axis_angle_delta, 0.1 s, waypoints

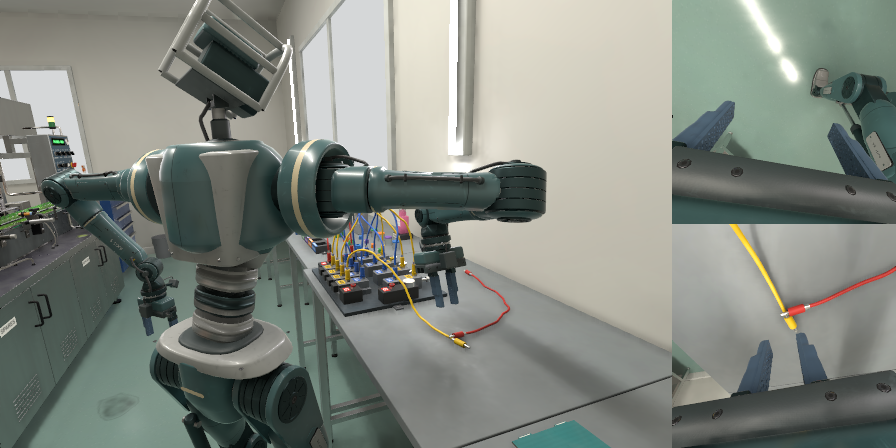R 285 -395 950, -21 -23 -95, 75 -66 0, 29. L 89 404 791, 0 -2 -100, 0 -100 2, 110. Base. Camera -528 -558 1332, 85 47 -22, 47 -88 -6

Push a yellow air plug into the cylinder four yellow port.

right position: -1.7 -3.1 -2.2; rotation: -0.38 0.28 0.88 9.0
left position: 0.0 0.0 0.0; rotation: 0.99 -0.04 0.12 0.9
base: 0.1 0.0 0.0
